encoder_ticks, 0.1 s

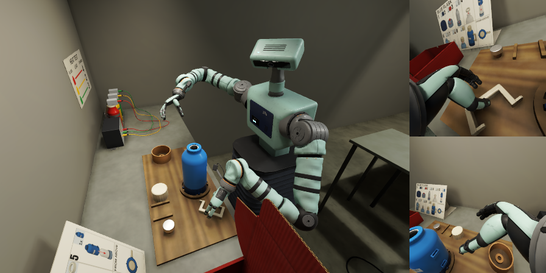R joints 78 85 -56 121 -104 42 -112, 506 -142 308, 0 74 -67, 100 0 1, 73, tips 12 -4 105, 18 82 105, 4 82 105. L joints 22 38 -26 130 50 -127 138, 454 226 53, 25 -23 -94, -68 -73 0, 36, tips 13 -15 104, 18 -64 105, 3 -64 105. Torso joints 225. Base. Camera 639 661 707, -29 -79 -54, -94 34 1
2936,3020,1406,3423,859,2524,775,73,12,-4,105,18,82,105,4,82,105,2301,2479,1757,3528,2613,606,3623,36,13,-15,104,18,-64,105,3,-64,105,225,0,0,2048

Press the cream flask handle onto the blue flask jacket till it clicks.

2937,3019,1406,3424,858,2525,776,73,12,-4,104,18,82,105,4,83,105,2319,2551,1790,3562,2704,676,3482,38,13,-14,104,18,-64,105,3,-65,105,225,0,0,2048
